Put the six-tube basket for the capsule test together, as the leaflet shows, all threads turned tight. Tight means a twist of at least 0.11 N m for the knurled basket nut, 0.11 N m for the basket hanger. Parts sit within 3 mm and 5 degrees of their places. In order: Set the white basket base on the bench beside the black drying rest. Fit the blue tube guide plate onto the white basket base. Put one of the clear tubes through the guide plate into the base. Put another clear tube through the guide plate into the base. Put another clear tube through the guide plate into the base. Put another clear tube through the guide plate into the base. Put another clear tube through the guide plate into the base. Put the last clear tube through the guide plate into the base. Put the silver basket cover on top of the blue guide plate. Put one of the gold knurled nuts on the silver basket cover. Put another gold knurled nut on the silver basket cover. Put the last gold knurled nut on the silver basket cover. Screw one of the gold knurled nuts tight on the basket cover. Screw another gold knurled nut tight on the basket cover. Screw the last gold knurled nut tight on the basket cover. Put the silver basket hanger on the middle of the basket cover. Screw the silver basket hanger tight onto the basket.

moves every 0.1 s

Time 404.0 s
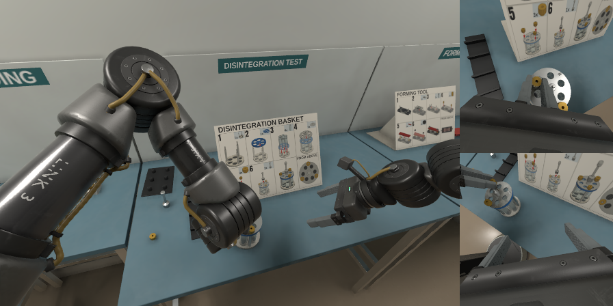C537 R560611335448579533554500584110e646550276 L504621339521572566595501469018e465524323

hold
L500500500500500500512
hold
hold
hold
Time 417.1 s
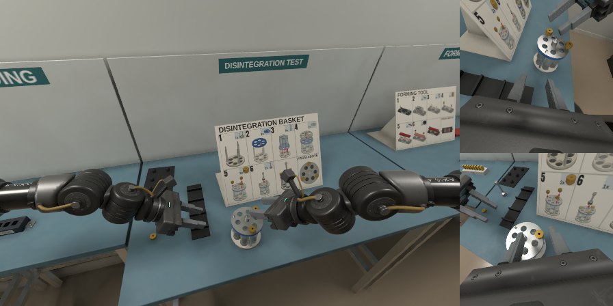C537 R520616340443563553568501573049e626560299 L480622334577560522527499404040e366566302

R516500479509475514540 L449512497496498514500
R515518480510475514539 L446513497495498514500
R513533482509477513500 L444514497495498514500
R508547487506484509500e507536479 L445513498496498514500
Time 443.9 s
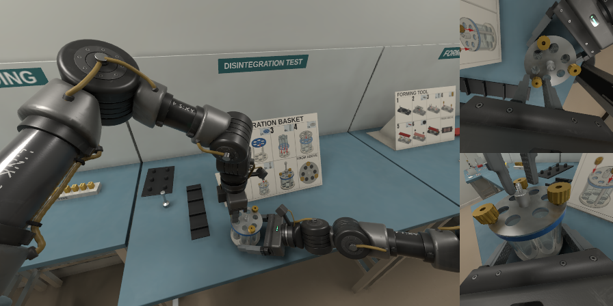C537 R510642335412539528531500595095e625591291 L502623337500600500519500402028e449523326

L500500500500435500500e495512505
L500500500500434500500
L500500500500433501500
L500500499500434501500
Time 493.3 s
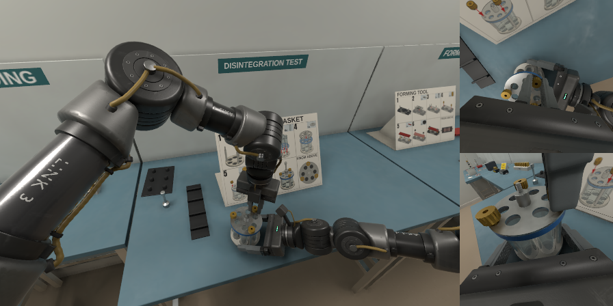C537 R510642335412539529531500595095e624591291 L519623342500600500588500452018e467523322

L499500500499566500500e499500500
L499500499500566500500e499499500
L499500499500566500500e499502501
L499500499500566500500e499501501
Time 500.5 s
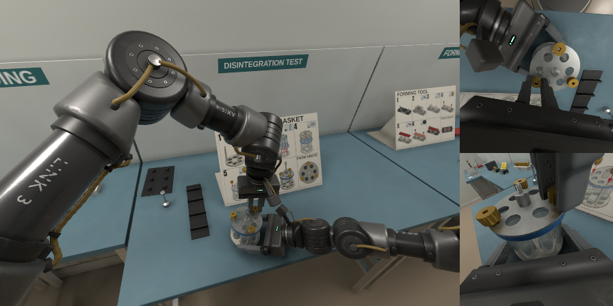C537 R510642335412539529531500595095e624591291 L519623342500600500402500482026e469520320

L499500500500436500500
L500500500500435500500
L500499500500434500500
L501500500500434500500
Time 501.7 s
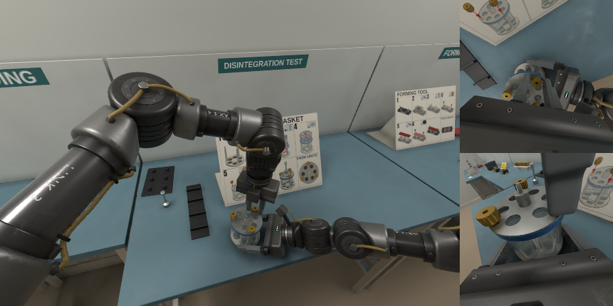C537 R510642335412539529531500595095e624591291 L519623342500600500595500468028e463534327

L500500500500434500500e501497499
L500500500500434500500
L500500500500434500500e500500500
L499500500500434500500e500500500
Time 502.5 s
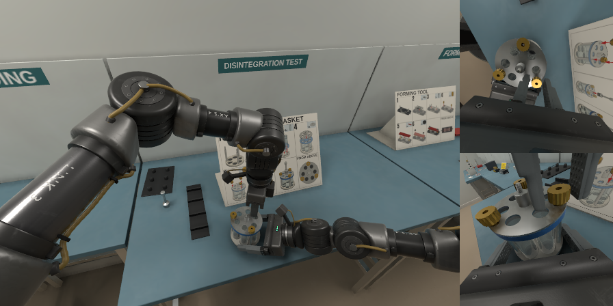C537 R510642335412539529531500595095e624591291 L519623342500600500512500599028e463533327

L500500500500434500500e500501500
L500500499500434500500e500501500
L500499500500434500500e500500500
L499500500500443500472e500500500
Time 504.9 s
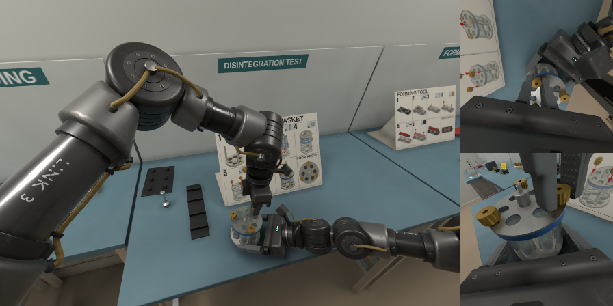C537 R510642335412539529531500595095e624591291 L519623342500600500509500400018e467523322

L499500500500565500500e499499500
L499500500500566500500e499499500
L499500500500567500500e501498499
L499500500500566500500
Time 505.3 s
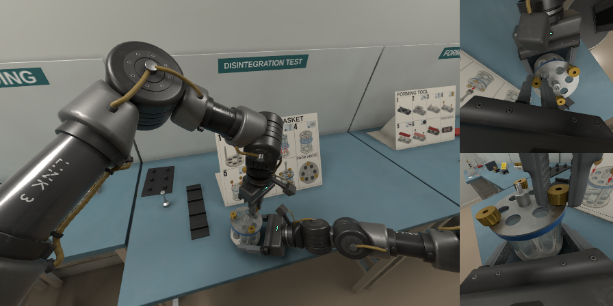C537 R510642335412539529531500595095e624591291 L519623342500600500429500429018e467523322

L499500500500566500500
L499500500500562500500
L499500500500542500500
hold
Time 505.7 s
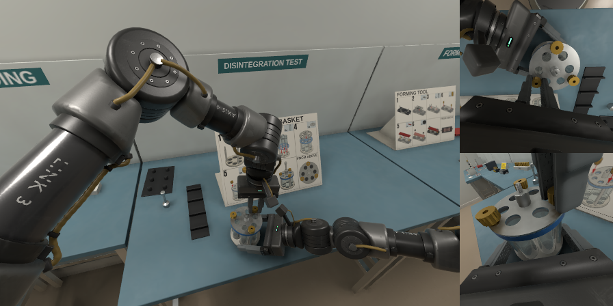C537 R510642335412539529531500595095e624591291 L519623342500600500400500500018e469519319

hold
L499500500500500501500
hold
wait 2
L499500500500475500510
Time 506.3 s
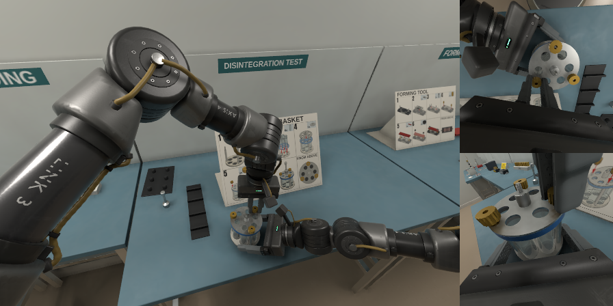C537 R510642335412539529531500595095e624591291 L519623342500600500400500503018e470518318

L499500500500451500500
L499500500500436500500
L500499500500435500500
L501499500500434500500
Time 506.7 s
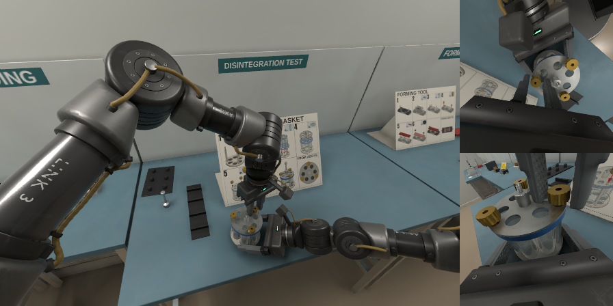C537 R510642335412539529531500595095e625591291 L519623342500600500424500435028e467523322

L501500500500434500500
L500500499500434500500
L500500500500434500500
L500500500500435500500
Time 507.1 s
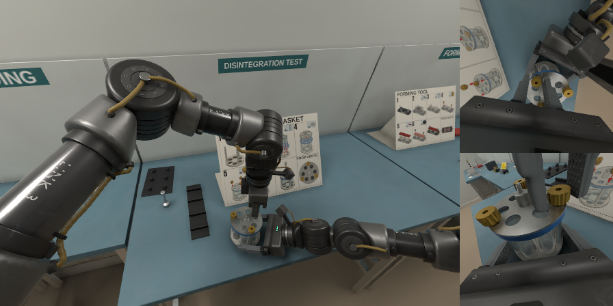C537 R510642335412539529531500595095e625591291 L519623342500600500502500400028e464530325

L500500500500435500500
L500500500500435500500e498509503
L500500499500434500500e500504501
L500500499500434500500e502498499
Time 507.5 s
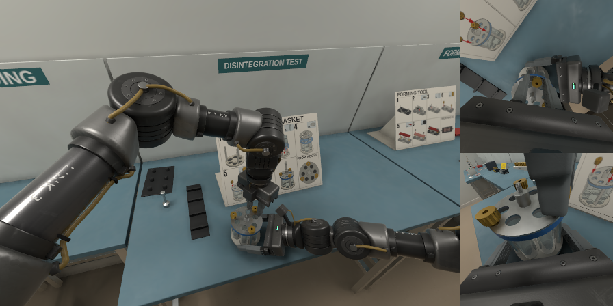C537 R510642335412539529531500595095e625591291 L519623342500600500579500438028e463534327

L500500499500434500500e501500500
L500500500500435500500e501500500
L500500500500435500500e500500500
L499500500500435500500e500501500
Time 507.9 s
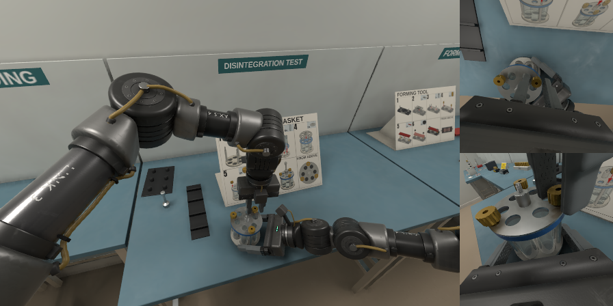C537 R510643335412539529531500595095e625591291 L519624342500600500598500521028e463534327

L500500500500434500500e500501500
L500499500500434500500e500501500
L500500500499434500500e500500500
L500500500499434500500e501498499
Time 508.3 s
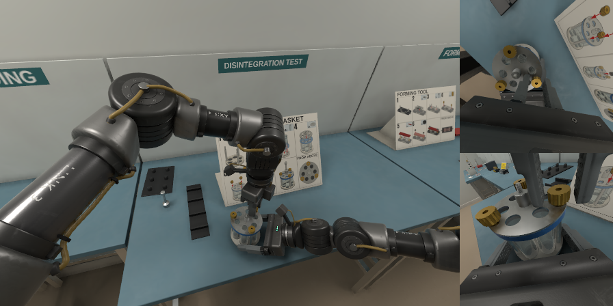C537 R510642335412539529531500595095e625591291 L519623342500600500545500589028e463534327

L499500500500434500500e500500500
L500499500500434500500e500499500
L500500500500435500500e500500500
L500500500500434500500e501500500
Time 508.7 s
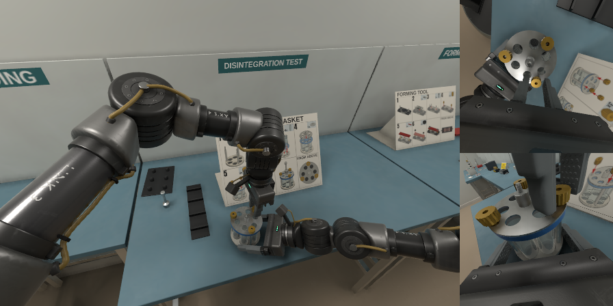C537 R510642335412539529531500595095e625591291 L519623342500600500470500595028e463534327

L500500499500442500472
L500499500500483500500
L499500500500530500500e502492497
L500500500500559500500
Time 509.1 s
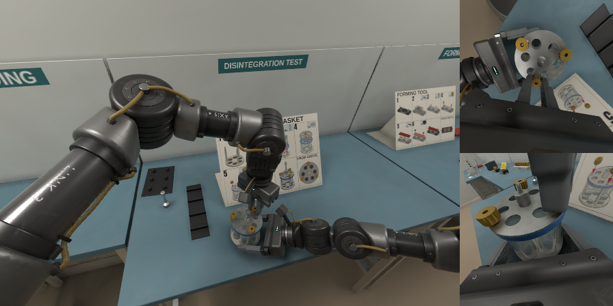C537 R510642335412539529531500595095e625591291 L519623342500600500435500576018e463534326

L500500500500566500500
L500500500500567500500e506483493
L500500500500565500500
L500500500500566500500
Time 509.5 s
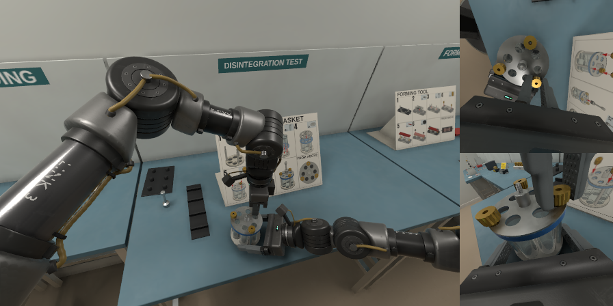C537 R510642335413539529531500595095e625591291 L519623342500600500507500600018e465527324

L500500500500566500500
L500500500500567500500
L500500500500566500500e501496498
L500500499500565500500e499501501
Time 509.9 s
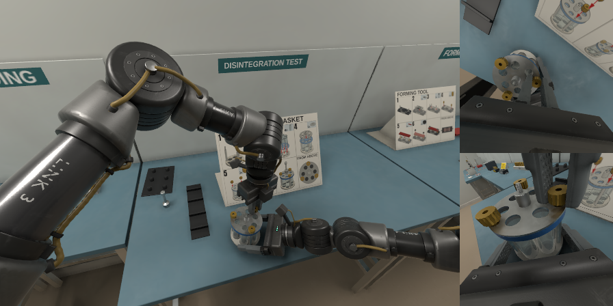C537 R510642335413539529531500595095e625591291 L519623342500600500588500548018e467523322

L499500499500565499500e498500501
L499500499500566499500e499499500
L499500499500566500500e499500500
L499500499500566500500e500500500
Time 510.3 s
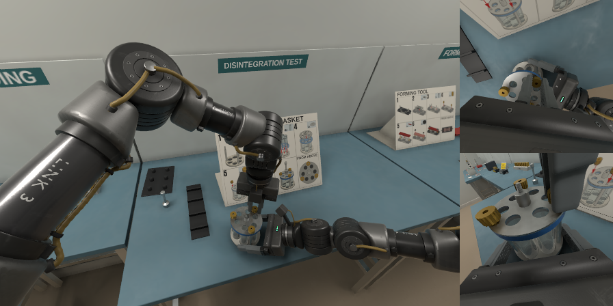C537 R510642335413539529531500595095e624591291 L519623342500600500593500463018e467523322

L499500500500566500500e500500500
L499500500500566500500e499501501
L499500500500566500500e499500500
L499500500500566500500e500500500
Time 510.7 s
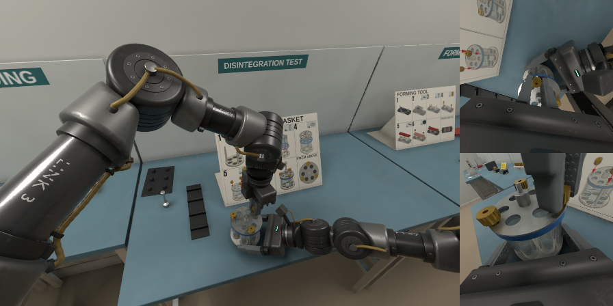C537 R510642335412539529531500595095e624591291 L519623342500600500530500405018e467523322

L499500500500566500500e500500500
L499500500500566500500e499499500
L499500500500566500500e499500500
L499500500499566500500e500500500
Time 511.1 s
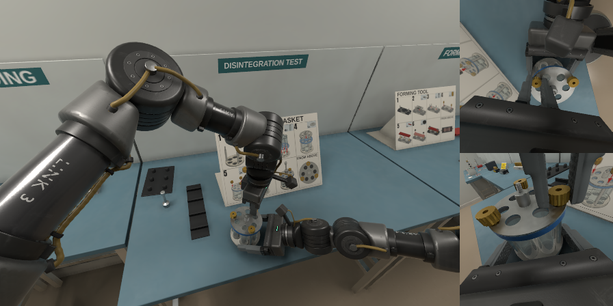C537 R510642335412539529531500595095e624591291 L519623342500600500445500416018e467523322

L499500500499566500500
L499500500500566500500
L499500500500562500500
L499500500500542500500
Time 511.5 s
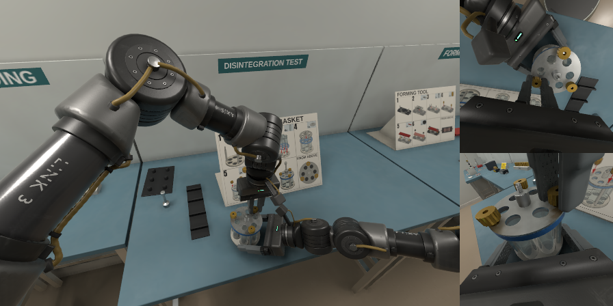C537 R510642335412539529531500595095e624591291 L519623342500600500402500478018e469520320

L499500500500518500500
hold
hold
L499500500500476500510
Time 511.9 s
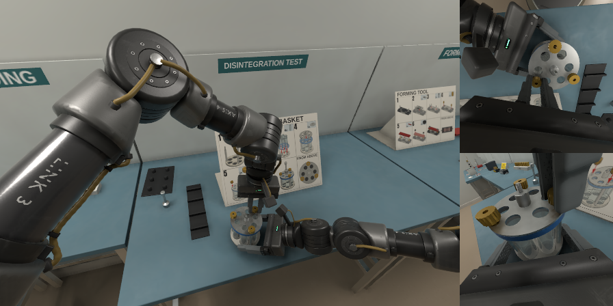C537 R510642335412539529531500595095e624591291 L519623342500600500400500505018e469519319

L499500500500451501500
L500500500500436500500
L501500500500434500500
L500500500500434500500
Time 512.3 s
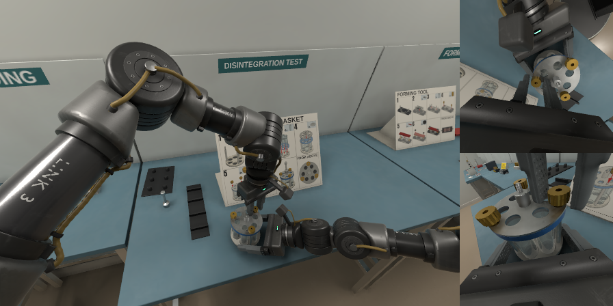C537 R510642335412539529531500595095e625591291 L519623342500600500423500436028e467524322

L500500500500434500500
L500500500500435500500
L500500500500435500500
L500500499500435501500
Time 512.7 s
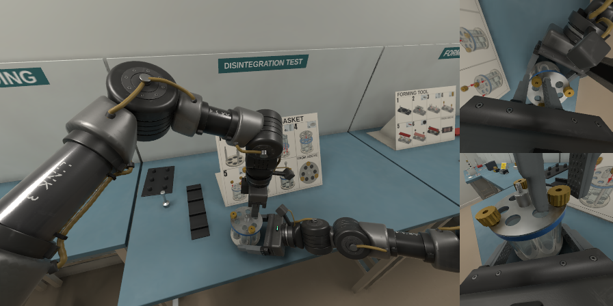C537 R510642335412539529531500595095e625591291 L519623342500600500501500400028e464530325

L500500499500435501500
L500500500500435500500e499506502
L500500500500434500500
L500500500500434500500e500500500
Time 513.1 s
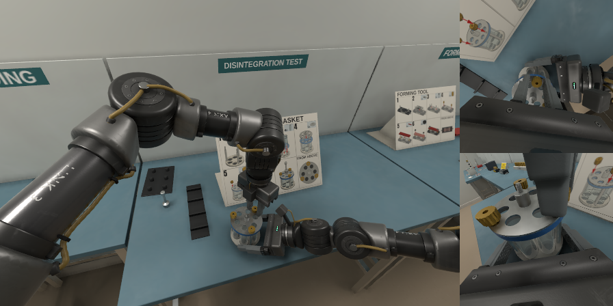C537 R510642335412539529531500595095e625591291 L519623342500600500577500437028e463534327

L500500499500434500500e501497499
L500500500500435500500e501497499
L500500500500435500500e500500500
L500500500500434500500e500500500
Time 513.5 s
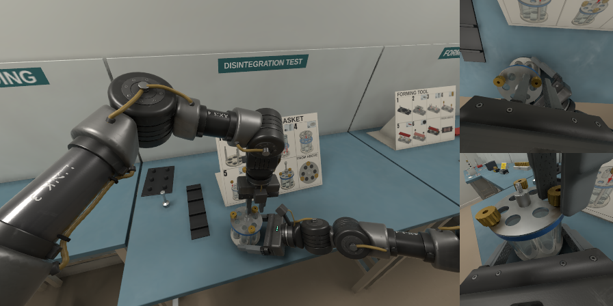C537 R510642335412539529531500595095e625591291 L519623342501600500598499520028e463534327

L499500500500434500500e501500500
L500499500500435501500e500501500
L500499500500434500500e501500500
L500500499500434500500e502498499
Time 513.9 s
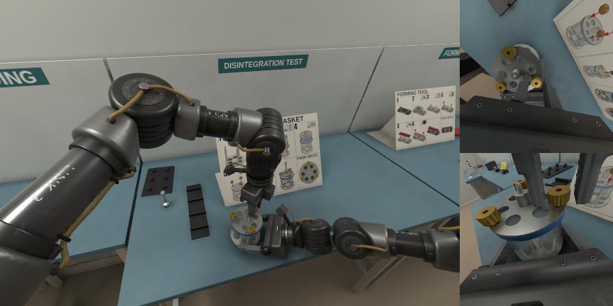C537 R510642335412539529531500595095e625591291 L519623342500600500547500588028e463534327

L499500499500434500500e500497499
L500500499500434500500e500501500
L500499500500435500500e500501500
L500500500500434500500e500504501
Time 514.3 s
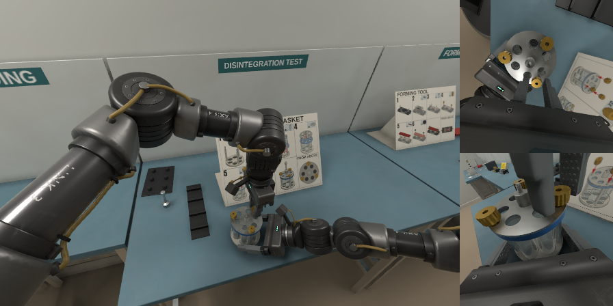C537 R510642335412539529531500595095e625591291 L519623342500600501472499596028e463534327

L500500500500442500472e499504501
L500500500500481500500
L500500500499525500500e502490497
L500500500500553500500
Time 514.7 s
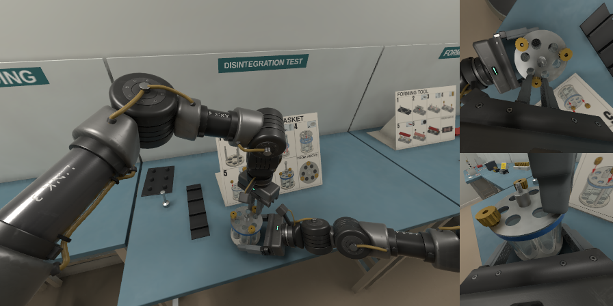C537 R510642335412539529531500595095e625591291 L519623342500600500435500576018e463533326

L499500500500560500500
L499500500500561500500
L500500500500561500500e506485493
L500500500500561500500
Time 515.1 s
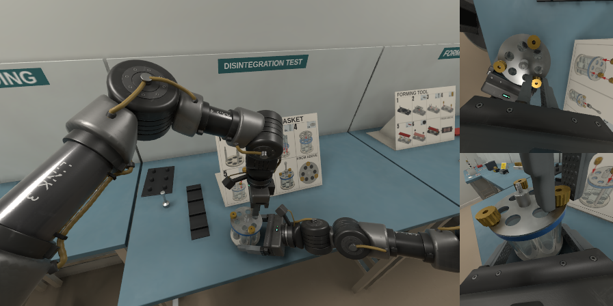C537 R510642335412539529531500595095e624591291 L519624342500600500510500600018e465528324

L500500500500560500500
L499500500500559500500
L499500500500560500500e503493496
L499500500500560500500e501498499
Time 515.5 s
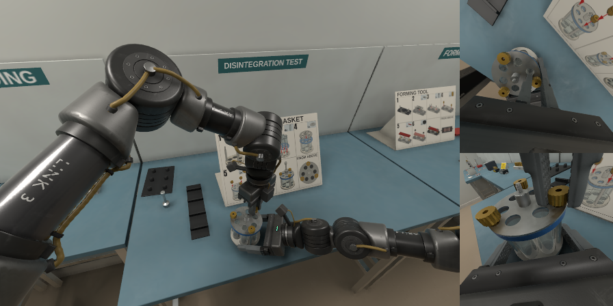C537 R510642335412539529531500595095e624591291 L519623342500600500578500562018e467523322

L499500500500561500500e500500500
L499500500500561500500e501498499
L499500500500557500500e500501500
L499500500500537500500
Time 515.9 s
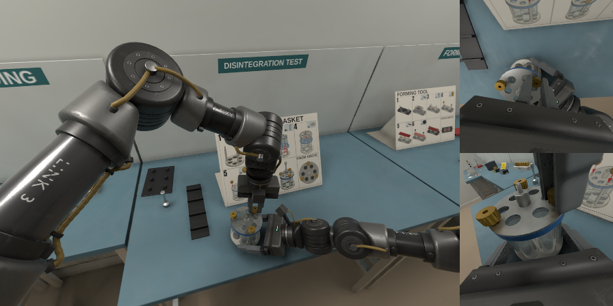C537 R510642335412539529531500595095e624591291 L519623342500600500599500487018e467523322

L499500500500516500500
hold
hold
L499500499500514500500
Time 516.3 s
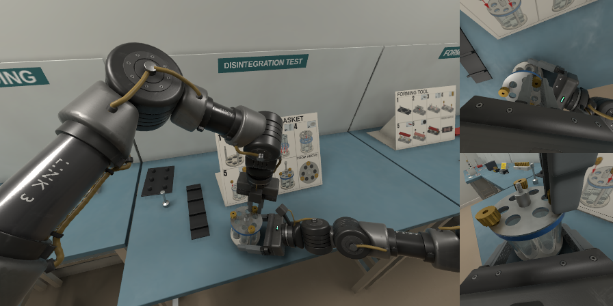C537 R510642335412539529531500595095e624591291 L519623342500600500596500473018e467523322

L499500499500528500500e499503502
L499500499500538500500
L499500500500538500500e499501501
L499500500500539500500e500500500
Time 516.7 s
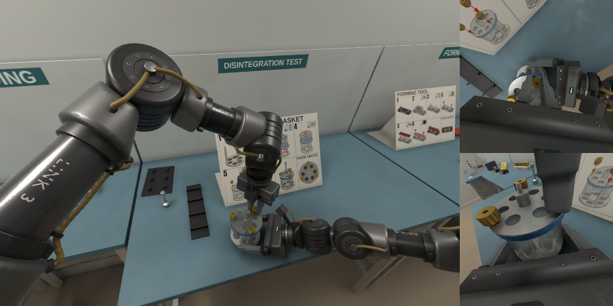C537 R510642335412539529531500595095e624591291 L519623342500600500580500440018e467523322

L499500500500538500500
L499500500500538500500e499500500
L500500500500500500500e500500500
hold
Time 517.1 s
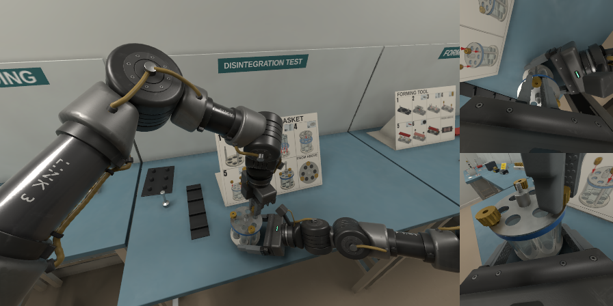C537 R510642335412539529531500595095e624591291 L519623342500600500547500412018e467523322

hold
hold
hold
L499500500500501500500
L499500500500506500500
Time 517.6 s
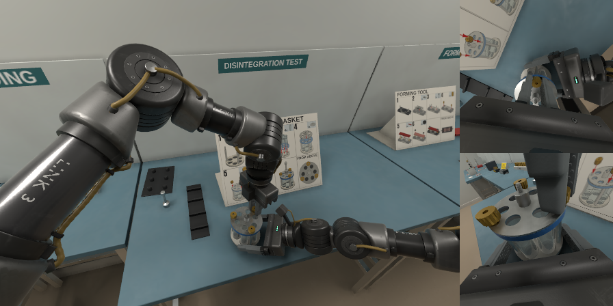C537 R510642335412539529531500595095e625591291 L519624342500600500557500418018e467523322

L499500500500512500500
L500500500500511500500e499502501
hold
hold
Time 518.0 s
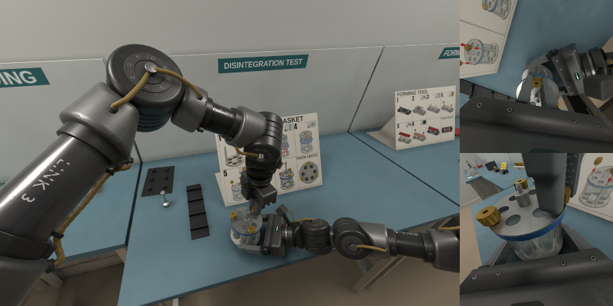C537 R510642335413539529531500595095e625591291 L519624342500600500547500412018e467524322

hold
L500500500500500500513
hold
hold
hold
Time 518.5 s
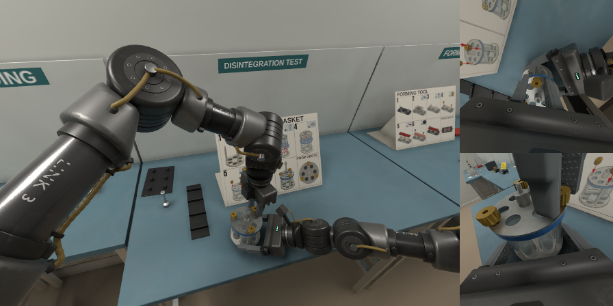C537 R510642335412539529531500595095e625591291 L519624342500600500547500412031e467524322

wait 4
L500492500
L499483500
L495468502501499499500
L488459503502498498514
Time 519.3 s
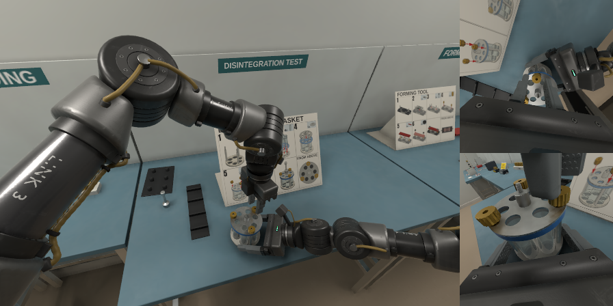C537 R510642335412539529531500595095e624591291 L518618342500600500548500412031e465520321

L474460508504494496500
L461471511505491495500
L450484514507489493500
L446493515508488493500e435491503
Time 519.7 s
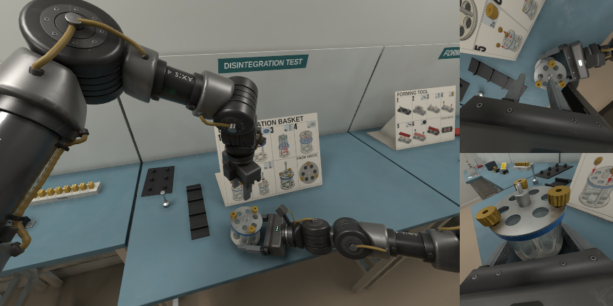C537 R510642335412539529531500595095e624591291 L508606345505600506555502416045e447511321

L445499515508488492500e435496500
L446500516508488492500e436499497
L446499516508488492500
L445499516508487493500
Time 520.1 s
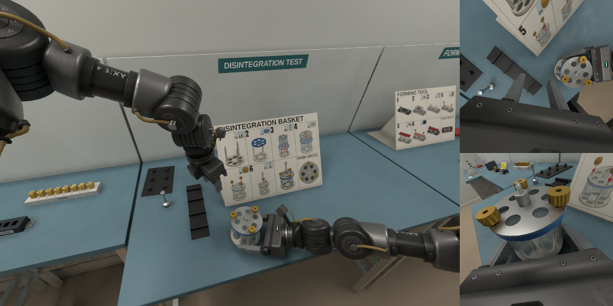C537 R510642335412539529531500595095e625591291 L484605352515597520570504428045e421510320

L445499515508487493500
L446499516508488492500
L445499516508488492500
L446501516508488492500e439523480
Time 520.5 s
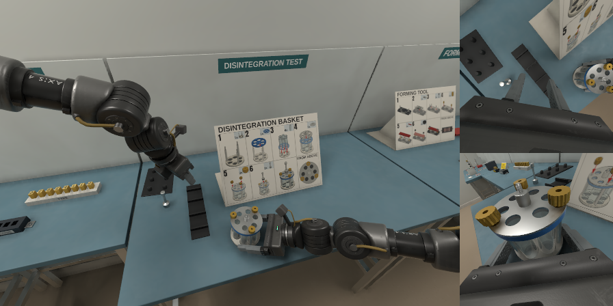C537 R510642335412539529531500595095e625591291 L463604359521592534581503441045e396515315

L447508515508488493500e444529480
L451518514507489494500
L461531511506491495500
L474539507504494496500e473543494
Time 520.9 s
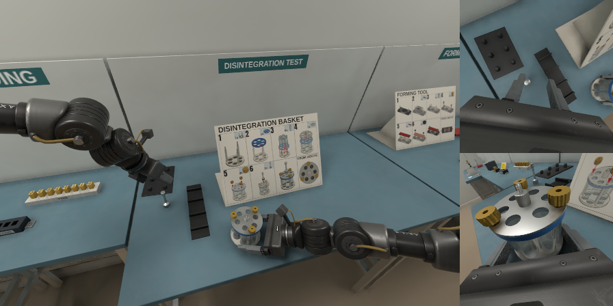C537 R511642335413539529531500595095e625591291 L444611364523586545589500454045e377527308

L487536503e485538500
L494527502501498500500e493526502
L500513501e500510503
L501505500501500500500e500503501
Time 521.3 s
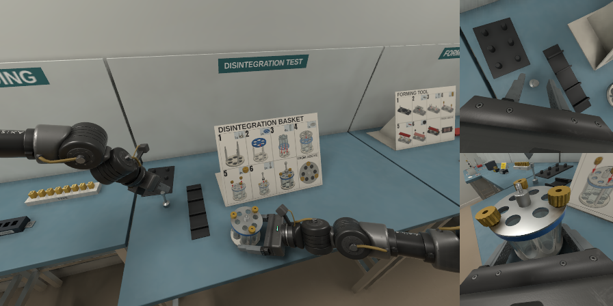C537 R510642335413539529531500595095e625591291 L440622365522585548590500457045e373538308

hold
hold
hold
L500506500
